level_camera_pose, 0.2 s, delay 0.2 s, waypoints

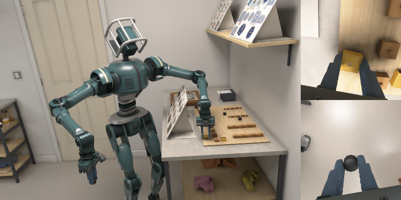R -339 679 914, 0 100 0, -26 0 -97, 23. L 274 734 1335, 0 100 0, 98 0 -19, 31. Base. Camera 770, -3 33 94, 99 11 0
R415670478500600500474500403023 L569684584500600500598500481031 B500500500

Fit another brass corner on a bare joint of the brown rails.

R415670478500600500474500404014 L571666598500600500598500521021
